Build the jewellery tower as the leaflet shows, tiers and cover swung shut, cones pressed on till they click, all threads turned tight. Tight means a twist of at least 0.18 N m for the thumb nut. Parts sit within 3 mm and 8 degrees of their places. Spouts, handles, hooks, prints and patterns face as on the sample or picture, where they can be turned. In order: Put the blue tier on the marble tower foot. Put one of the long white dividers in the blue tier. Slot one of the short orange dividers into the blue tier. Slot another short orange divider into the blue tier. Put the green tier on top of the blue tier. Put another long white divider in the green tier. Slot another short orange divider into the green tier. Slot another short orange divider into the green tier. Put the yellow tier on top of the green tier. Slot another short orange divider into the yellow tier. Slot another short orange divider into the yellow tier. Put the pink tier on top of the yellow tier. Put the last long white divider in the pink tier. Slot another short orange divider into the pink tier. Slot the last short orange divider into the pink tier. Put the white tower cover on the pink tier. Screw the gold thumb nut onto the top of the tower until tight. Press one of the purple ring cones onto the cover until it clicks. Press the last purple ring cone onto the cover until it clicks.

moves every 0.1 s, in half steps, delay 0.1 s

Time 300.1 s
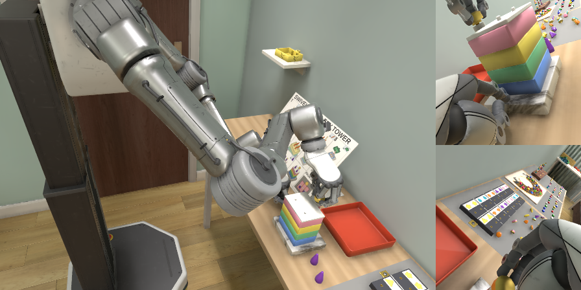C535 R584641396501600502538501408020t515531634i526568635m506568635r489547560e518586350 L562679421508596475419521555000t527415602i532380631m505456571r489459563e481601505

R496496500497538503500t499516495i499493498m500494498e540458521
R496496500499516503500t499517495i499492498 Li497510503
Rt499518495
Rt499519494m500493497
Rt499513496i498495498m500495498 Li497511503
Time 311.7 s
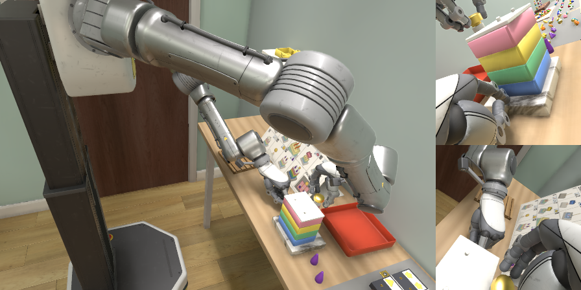C535 R584641396501600500470501595039t514523634i526578635m507579635r489543571e533539343 L562679421508596474420521555000t527415602i531382631m505456571r489459563e481601506

R499496503499398503500 Li498509503
R499498503498396501500
R499496503498394501500
R497498503498394501500
R499496503498396501500
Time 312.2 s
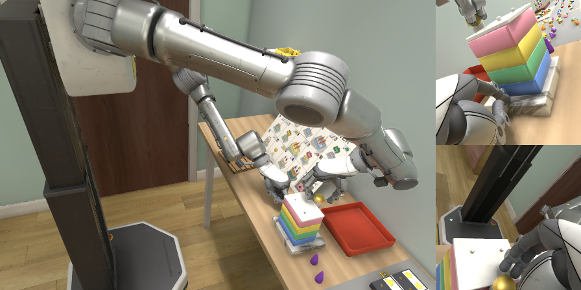C535 R584641396501600501405501532039t514523634i526578635m507579635r489543571e543545366 L562679421508596474419521555000t527415602i531382631m505456571r489459563e481601506

R498496501497400499500e521476569
R498498501497408499500 Li497509502
R499498503498432501500
R499498503496458501500
R498498501497482499500e501506508
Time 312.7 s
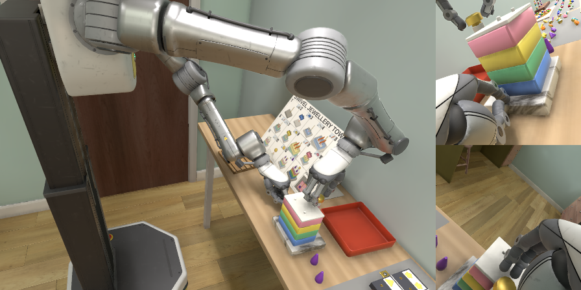C535 R584641396500600501413501451039t514523634i526578635m507579635r489543571e547538379 L561679421508596474419521555000t527415602i531381631m505456571r489459563e481601505

Li498510503
R496498501500500500500
hold
Rt500501500m500499500 Li498509504
Rt501505500i500496500m500495500
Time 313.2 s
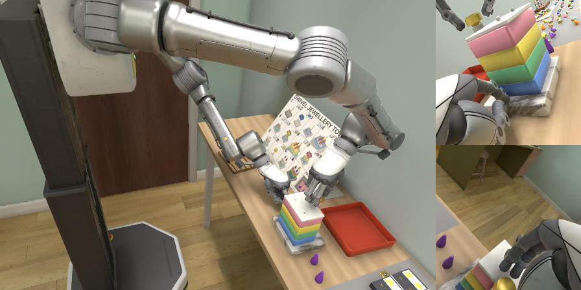C535 R584641396500600500417500444039t514523634i526578635m507579635r489543571e547538379 L562679421508596475419521555000t527415602i531382631m505456571r489459563e481601506

R496498501t501508500i500493500m500492500 Li498510504
R496498501t500503500i500496500m500497500 Li498510503
R496498501t501511498i499496500m499496499r500500499
Rt502525492i498489497m499489496r500500497
R496498501500504500500t505540483i497481494m499481492 Li498509503
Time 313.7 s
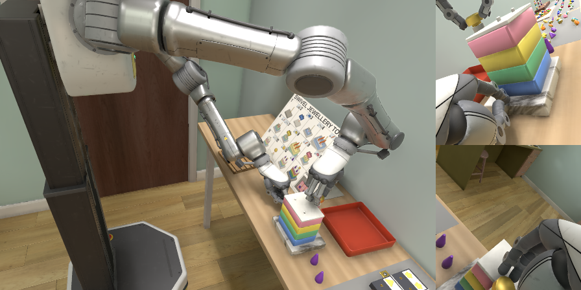C535 R584641396500600500417500444028t515529634i526572635m507573635r489543571e547538379 L562679421508596474419521555000t527415602i531382631m505456571r489459563e481601506

R496498501500522500500t505541481i498481493m499482492r500500497
R496496500500544500500t505541481i498480493m499482492r500500497
R494496500500572500500t505539481i497480493r500500497
R494496502500594500500t504537483i497482494m501483493r500500497
R494496502500604500500t503532486i497485495m501486494r500501497
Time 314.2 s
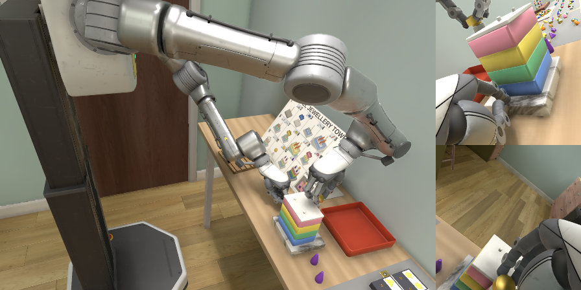C535 R584641396500600500404500472019t516534633i526568634m505569634r489543566e546542376 L562679421508596474420521555000t527415602i531382631m505456571r489459563e481601506

R494498502502606499500t502528489i497488496m501488496r500501497 Li498508502
R496498501502606499500t502523492i497490497m500490497r500501497 Li498507502
R497498503502606499500t501520493i498492497m500492497e470492419
R497498503502604499500t501517495i499493498m500493498r500501498
R499498503502604499500t501515495i499494498
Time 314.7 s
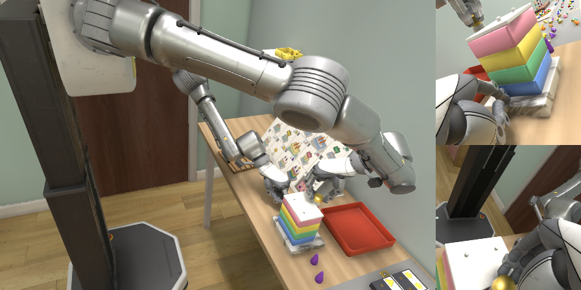C535 R583641396500600499422501562020t516533634i526569635m507569634r489545562e540544358 L562679421508596474419521555000t527415602i531383631m505456571r489459563e481601506

R499498503502600499500t501517495i498493498r500502499 Li498506503
R499498503502596499500t501518494m500493497
R499498503502588499500t502522492i498490497m500491496
R501498504501580497500t502525491m500490496 Li498506502
R501496504501574497500t502526491i498489497m500489496 Li498507502
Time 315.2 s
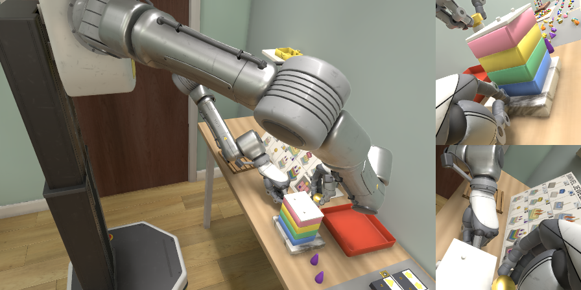C535 R583641396499600499499501600021t516532634i525569635m507569634r489547560e529539337 L561679422508596474419521555000t527415602i531382632m505456571r489459563e481601506

R499496503501572497500t502528489i498488496
R499498503502574499500t502527490 Li499506502
R501498502500576500500t502526491i498489497 Li499507502
R501496502499584498500t502525491i498490497m499490496
R501498502499590498500t502524492i498491497
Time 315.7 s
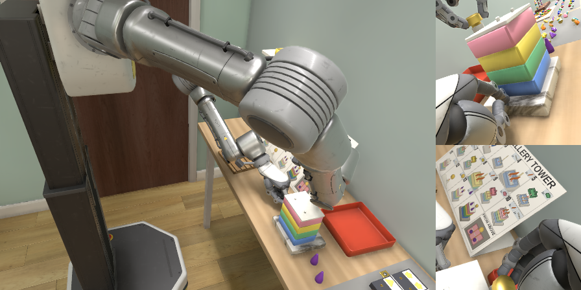C535 R584641397499600500563501577020t516532634i526569635m507569634r489547560e524533331 L562679422508596475419521555000t527415602i530381631m505456571r489459563e481601506

R501498502499596498500t502522493m500492497
R500498500497598499500t502520493i499492498 Li499508503
R500498500498602501500t501520494i499493498m500493497 Li500508503
R500498500498604501500t501519494
R498498501497606499500t501519494e541524561 Li500509503
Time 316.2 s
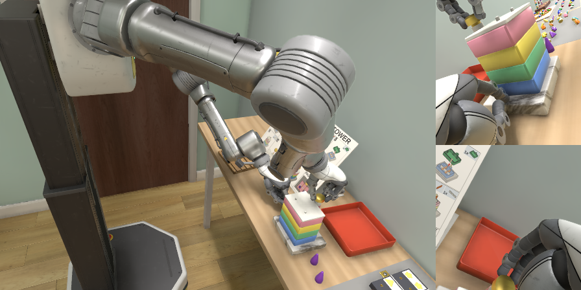C535 R584641397499600501600501500020t516532634i526569635m507569634r489547560e528533336 L562679422508596475419521555000t527415602i531380630m505456571r489459563e481601506

R497498499496604500500t502520494 Li499510503
R498498501496606501500t502520493i498492497m500492497e543522575
R497498499496604501500t502522493i498491497m500491497
R497498499496600501500t502522492 Li498511504
R497498499498592501500t502525491i498490497m500490496e523526558
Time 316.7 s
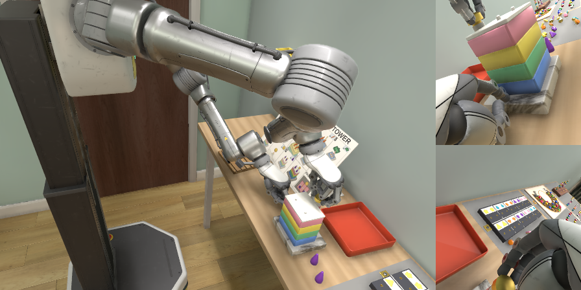C535 R584641396500600501556501417020t516532634i526569635m506569634r489547560e538539352 L562679421508596475419521555000t527415602i532380630m505456571r489459563e481601506

R496498500498566501500t502525491
R496496501498540501500t502525491 Li498512504
R496496501498518501500t502524491
Rt502524492
Rt502523492
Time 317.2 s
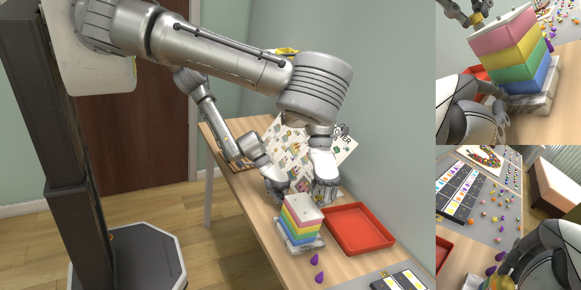C535 R584641396500600500506500400020t516533634i526569635m507569634r489547560e541543360 L562679421508596475419521555000t527415602i532381631m505456571r489459563e481601505

Rt502523492 Li497512504
Rt501517494i498492498m500493497
R500498500t500506498i499497499m500497499
R499498498t500499500i500501500m500501500
R499496498
R499498498500496500500i500501500m500501500
R499498498500478500500t500501500i500501500m500501500 Li497512504
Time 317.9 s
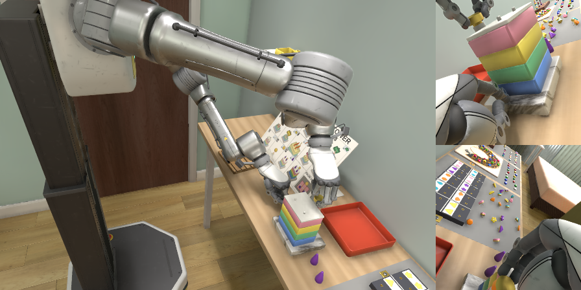C535 R584641396500600500506500400024t515530634i526570635m507571635r489547560e541543360 L562679421508596475419521555000t527415602i532381631m505456571r489459563e481601505

R499498498500454500500t500499500i500503500m500503500
R499498498502426499500t499494499i500507500m500507500r500499503e489478466
R497498499502404499500t499492499i500507500r500499505
R496498501502394499500t499493500m500504501r500499506
R497498503500390500500t500497501i500502501m500502501r500499506e466478436 Li496512503
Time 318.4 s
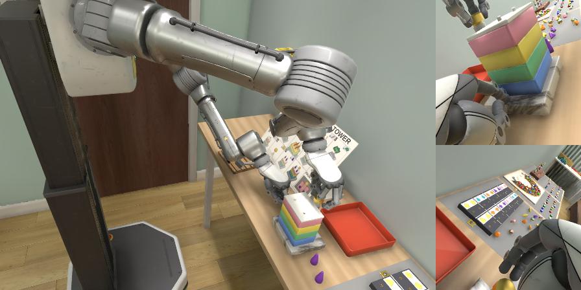C535 R584641395500600500554500416036t514524633i526576635m507577635r489546563e538539352 L562679421508596474420521555000t527415602i532381631m505456571r489459563e481601506

R497500503500390500500t500501501r500499505
R497498503502390499500r500498504e460472438
R496498501504390499500
R497498503503390501500
R496500501503394501500r500500501
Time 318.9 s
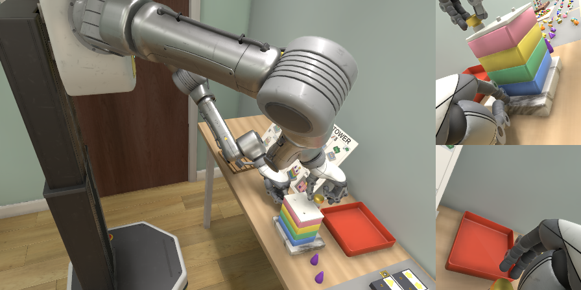C535 R584641396500600499600500500040t514523634i526579636m507579635r489544570e529532336 L562679421508596475420521556000t527415602i531382631m505456571r489459563e481600505

R496498501503396501500 Li498511504
R496498500502404499500
R497496499502410499500
R497498499503418501500
R498498501501424502500e513530516
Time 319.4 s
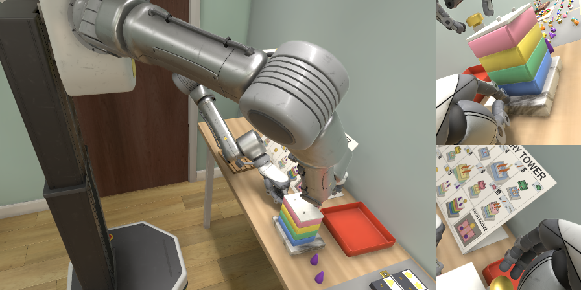C535 R584641396501600499561501579039t514523634i526579636m507579635r489544571e524533330 L562679421508596475420521555000t527415602i531382631m505456571r489459563e481601505

R496498501501424502500
R496498501501422502500
R499498503501418502500 Li497510503
R499498503501412502500
R496498501500404500500
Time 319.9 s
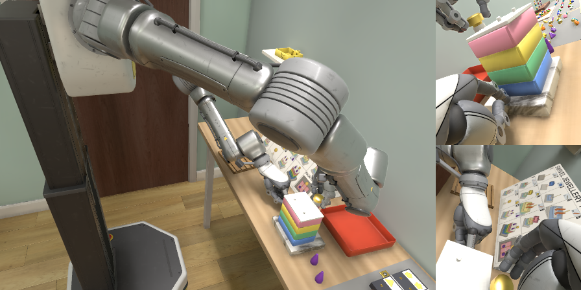C535 R584641396501600500495500600039t514523634i526579636m507579635r489544571e529540337 L562679421508596474420521555000t527415602i531382631m505456571r489459563e481601506

R496498501498398501500
R497498503498394501500
R497496503498392501500
R496496501496392501500e540514605
R499496503496390501500
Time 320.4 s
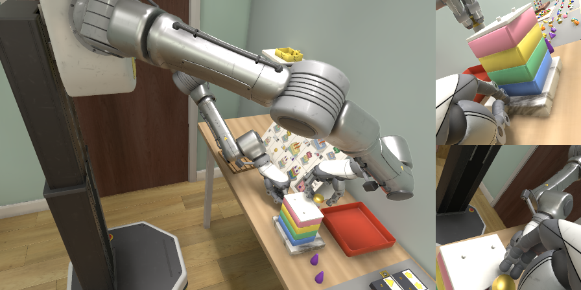C535 R584642396501600501417501556039t514523634i526579636m507579635r489544571e540546358 L562679421508596474420521555000t527415602i531382631m505456571r489459563e481601506

R499496503498390501500 Li498509502
R496496501498392501500
R496496500496394500500
R498498501496404500500e512466547 Li498510503
R499496503498430501500 Li498511503
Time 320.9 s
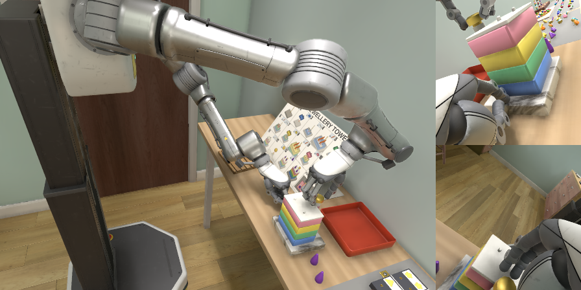C535 R584641396501600501408501461039t514523634i526579636m507579635r489544571e546541375 L562679421508596474419521555000t527415602i531382631m505456571r489459563e481601506

R498496501498458501500
R498498501498480501500 Li498510504
hold
R496498501
hold
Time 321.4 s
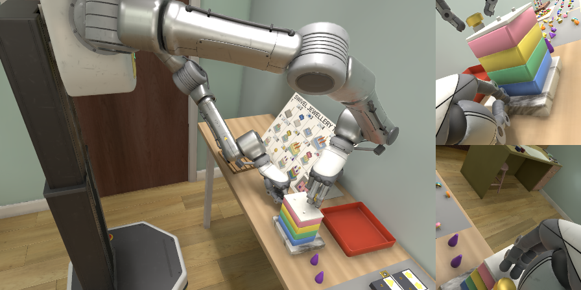C535 R584641396500600500428500431039t514523634i526579636m507579635r489544571e547537379 L562679421508596475419521555000t527415602i531382631m505456571r489459563e481601506

Rt500503500i500497500m500498500
Rt501506500i500494500m500494500
R497498503t501509500i500491500m500491500 Li497509503
R495498504t502510500m500490500
Rt501505500i500493500m500494500
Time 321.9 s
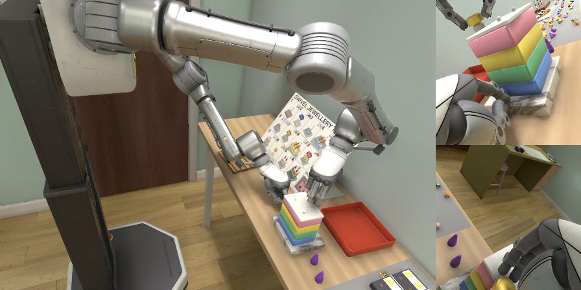C535 R584641396500600500428500431026t515529635i526571636m507572636r489544571e547537379 L562679421508596474419521555000t527415602i531382631m505456571r489459563e481601506

Rt500501499i500498499m500499499
Rt502517494i499491497m500492496r500500498
Rt504533487i498485494m499485493r500500497 Li498509503
R496498501500504500500t505543479i497480492m499480490r500500497
R496496501500520500500t504535485i497484494m499484493r500500497
R496496501500542500500t503533487i497485495m500485494r500500497
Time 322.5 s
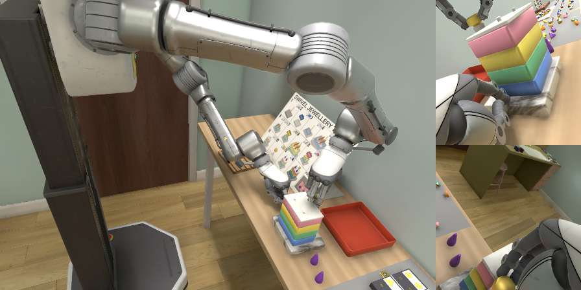C535 R583642396500600500427500432019t516532634i526567635m506568635r489544569e547537379 L562679421508596474420521555000t527415602i531382631m505456571r489459563e481601506

R496496501500568500500t504537484i496483494m499483492r500500497 Li497508503
R496496501500588500500t504535485m499484493r500500497
R496498501501598497500t503533486i497484494m499485493r500501497
R497498503501600497500t504534485i497483494m500485493r500501497 Li498508502
R497496503502600499500t504535485r500501497e482516445
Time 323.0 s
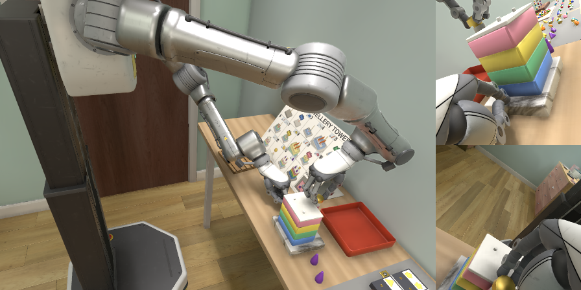C535 R583642396500600499401500489019t516532634i526567635m505568635r489544564e545545373 L562679421508596474420521555000t527415602i531382632m505456571r489459563e481601506

R497496503502598499500t503534486 Li498507502
R497498503502598499500t503533486i497484494r500501498
R499498503502600499500t503532486
R499496503501600497500t503532487i497485494m500486494r500502499
R499496503501596497500t503532487
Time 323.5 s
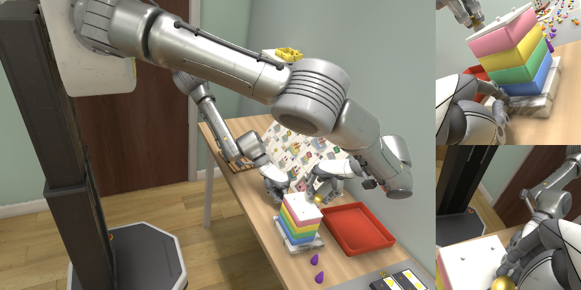C535 R583642396499600499430500572019t516532634i527567635m506568635r489546561e538545354 L562679421508596474419521555000t527415602i531382631m505456571r489459563e481601506

R499496503502588499500t503532487i496485495
R499496503502578499500t503532487e468482446
R499496503501554497500t503532487 Li499507503
R499496503501532497500t502531488
Rt502531488m500486494 Li500508503
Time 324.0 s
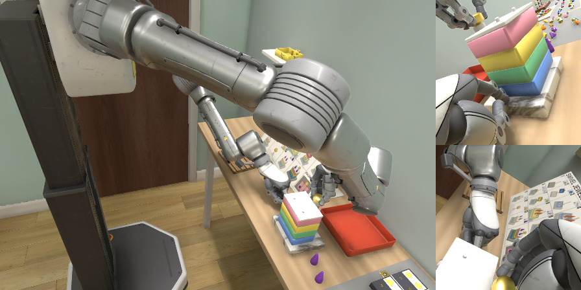C535 R583642396499600499495501600019t516532634i526567635m506568635r489547560e529539338 L562679422508596475419521555000t527415602i530381631m505456571r489459563e481601506

Rt502531488i497486495m500487494
Rt502530488
Rt502530488
R499496503499504498500t502530489
R499496503499516498500t502530489
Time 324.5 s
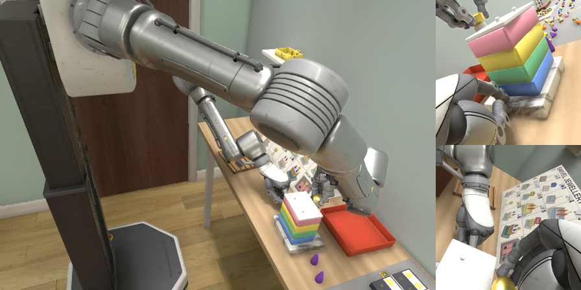C535 R583642396500600500501500600019t515532634i526567635m506568635r489547560e528539336 L562679422508596475419521555000t527415602i530381631m505456571r489459563e481601506

R499496503500532500500t502530489 Li500509503
R499498503500550500500t502530488i497487495
R499498503499562498500t502530488m500488494
R499496503499566498500t502530489m500488495 Li501510503
R503496501499562498500t502533487m500485494
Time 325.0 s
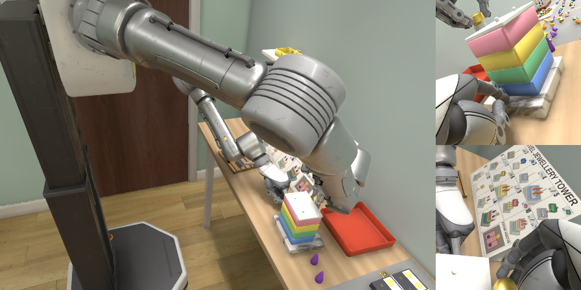C535 R583642397499600500539501592019t515532634i526565634m506569635r489547560e525537332 L562679422508596475419521555000t527415602i530380631m505456571r489459563e481601506

R504496500499548498500t503535485i497488495m499482492
R504498499499530498500t503536484 Li500511503
R506498498499514498500t503535485
Rt502535485i498489496m499480491 Li499512503
Rt503536484
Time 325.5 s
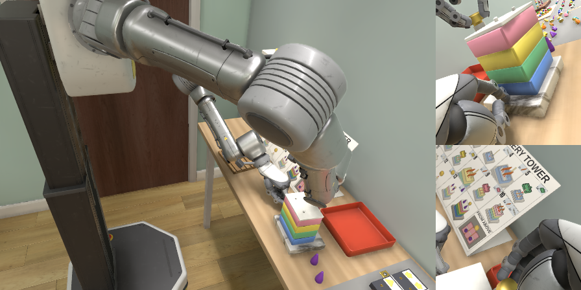C535 R583642397499600500566500575017t516533634i525563634m506570635r489547560e523533330 L562679422508596475419521555000t527415602i532380630m505456571r489459563e481601505

Rt502536484
R504496499t501527489i498492497m500485493 Li498512504
R506496498t500509497i499497499m501494498 Li498513504
Rt500499500i500501500m501500500
R506496498m500501500
R506496498t500501500i500501500
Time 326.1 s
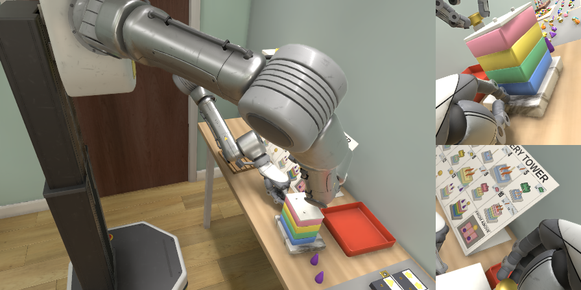C535 R584642397500600500566500575021t515530634i525564634m506571635r489547560e523533330 L562679421508596475419521555000t527415602i532381630m505456571r489459563e481601505

Rt500501500m499501500 Li498514505
R502498499500496500500t500499499i500502499m500503500
R500498500500482500500t499495499i500508500m500507500r500498503
R501498502499466498500t499493499i500513500m501508500r500497507 Li498513504
R498500501499452498500t499493500i500512501m501505500r500497507
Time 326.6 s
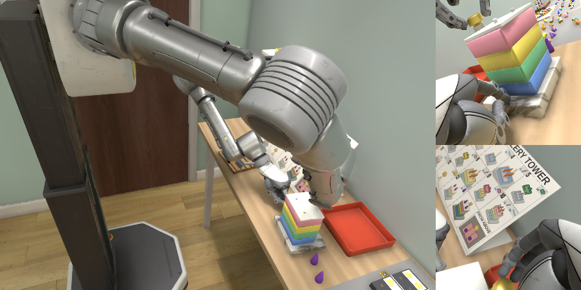C535 R584641396500600500559500580031t515526633i526571634m505576635r489546562e523534330 L562679421508596475419521555000t527415602i532382631m505456571r489459563e481601506

R496500501500446500500t500497501i500506501r500498507
R498498501500456500500t500500501i500501501 Li497512504
R498498501498474501500r500500503
hold
R496498501501498502500t500501500r500500501
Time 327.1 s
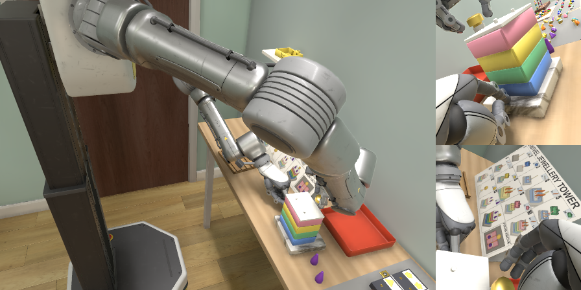C535 R584641396500600499528501596041t514522634i526579635m506579635r489543570e525537332 L562679421508596474419521555000t527415602i532382632m505456571r489459563e481601506

R498498501r500500501
R498498501500500500500 Li497511503
Rt500502500i500498500m500498500
R500498500t501505500i500495500m500495500
Rt501508500i500492500m500492500
R500498500t502510500i500490500m500490500
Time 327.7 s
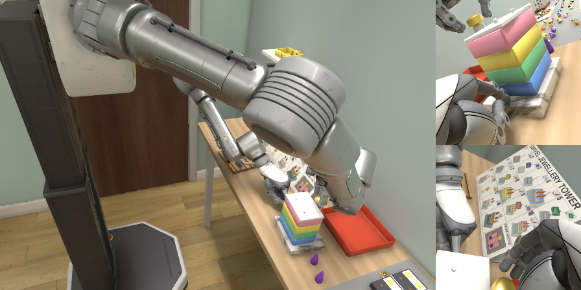C535 R584641396500600500528500596036t514524634i526577635m506577635r489543571e525538333 L562679421508596474419521555000t527415602i531382631m505456571r489459563e481601506

R500498500t500503499i500498499m500498499
Rt501516495i499494498m500495497r500500498 Li497510503
Rt503531488i498487495m500488494r500500497
Rt505541480i497481493m499482492r500500497
R499496503500502500500t504539481i497480493m499484493r500500497
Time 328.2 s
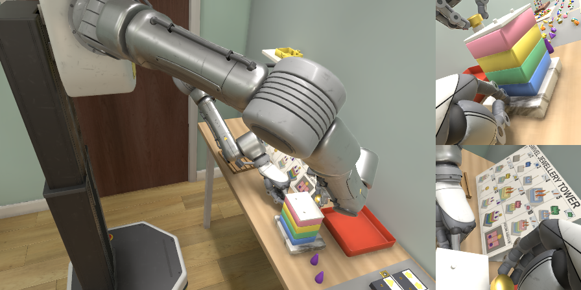C535 R585642396500600500528500596021t516532633i526570635m506569633r489543570e525538333 L562679421508596474420521555000t527415602i531382631m505456571r489459563e481601506

R497496503500512500500t505540480i497478492m499483492r500500497 Li498509502
R497496503500524500500t505540481i497477492r500500497
R497496503500542500500t504540481m501484493r500500497
R497496503500556500500t504540480r500501497 Li498510503
R497498503499562498500t504540480r500501497 Li498508503
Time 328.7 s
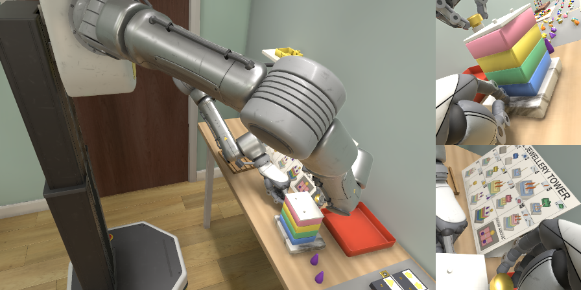C535 R585642395499600500544500590018t516533633i528569635m505566633r489543565e524536331 L562679421508596474419521555000t527415602i531382631m505456571r489459563e481601506

R497498503499562498500t504539482i495479492m499485493r500501497
R497498503500548500500t504538483i495481493r500501498
R499498503498532501500t504537483i495482493m499486493 Li499510503
Rt504535485i495482493m500489495r500502499 Li499509504
R498496505t503533486m500491496
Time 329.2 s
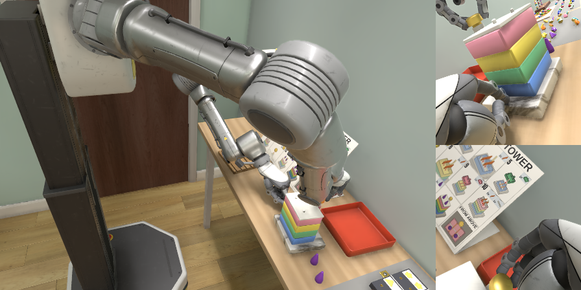C535 R585642395500600500578500562018t516533633i527569635m506565633r489545561e524532331 L562679421508596475419521555000t527415602i530382631m505456571r489459563e481601506

R498496505500502500500t503532486i496482493
Rt503532486
Rt503533486 Li499508502
Rt502526490i498486495m500493497 Li500507502
Rt501509498i499495499m500498499
Rt500499500i500501500m500501500 Li500508502
hold
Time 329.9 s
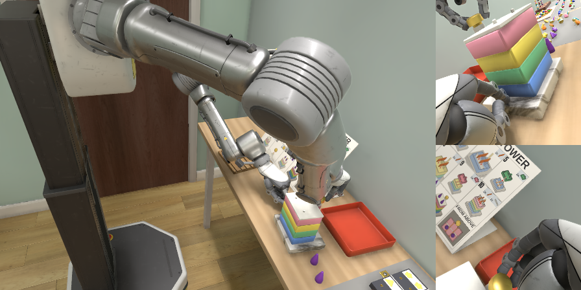C535 R585642395500600500579500561020t516532634i526570635m506565633r489547560e524532331 L562679422508596474419521555000t527415602i531382631m505456571r489459563e481601506

Ri500501500m500501500
Rt500501499i500501500m500501500
Rt500499499i500503500m500503500
Rt499494499i500507500m500509500r500499503
Rt499493500m500510501r500499506
Rt499494501
